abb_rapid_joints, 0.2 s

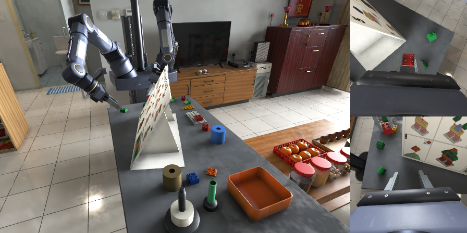R joints 23 49 -4 66 22 76 56, 549 -304 106, -1 65 -76, 100 2 0, 54. L joints -46 56 -31 105 91 33 57, 471 -101 83, 22 -60 -77, -93 -36 1, 31. Torso joints 479. Base. Camera 1441 -416 483, -80 38 -47, 44 90 -2
T_ROB_R: MoveAbsJ [22.6,49.0,-4.5,65.5,21.9,76.2,55.7], vmax, fine, tool0;
T_ROB_R: g_MoveTo 53.7;
T_ROB_L: MoveAbsJ [-46.2,55.9,-30.6,105.0,90.9,32.5,56.9], vmax, fine, tool0;
T_ROB_L: g_MoveTo 30.6;
Set_torso [478.6];
Set_base [0.0,0.0,0.0];

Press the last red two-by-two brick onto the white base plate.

T_ROB_R: MoveAbsJ [22.6,49.1,-4.5,65.5,21.9,76.1,55.7], vmax, fine, tool0;
T_ROB_L: MoveAbsJ [-45.8,54.1,-31.8,107.4,97.8,28.2,56.2], vmax, fine, tool0;
T_ROB_L: g_MoveTo 0.4;
